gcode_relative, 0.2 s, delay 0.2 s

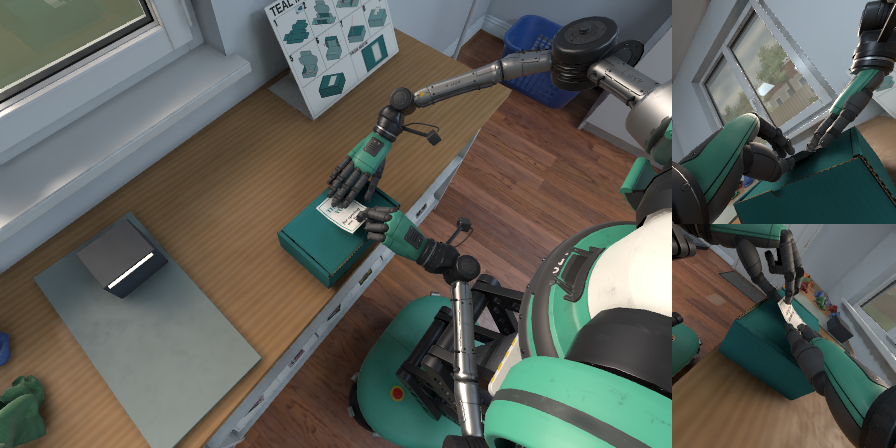R 487 -109 817, 0 19 -98, -2 98 19, 34, tips 55 104 74, 27 147 91, 4 159 95, -18 147 92, -40 123 85. L 412 -8 887, 85 14 -51, -50 -13 -86, 2, tips 15 -35 125, 24 -51 125, 7 -54 125, -10 -43 56, -22 -42 51. Base. Camera 248 317 1545, 27 -37 -89, -77 -64 3

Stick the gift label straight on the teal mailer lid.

T1 G91 G1 X0.0 Y0.0 Z0.0 A0.0 B0.0 C0.0 S17.6
T1 M100 (middle) 0.2 -1.4 1.5
T1 M100 (ring) 0.0 -0.5 1.0
T2 G91 G1 X-2.7 Y0.7 Z0.1 A0.0 B0.0 C0.0 S20.1
T2 M100 (thumb) 0.5 3.4 -0.1
T2 M100 (index) 0.0 -2.3 0.0
T2 M100 (middle) -0.1 -1.0 0.0
T2 M100 (ring) 0.1 1.0 4.0
T2 M100 (little) 0.2 1.2 4.3
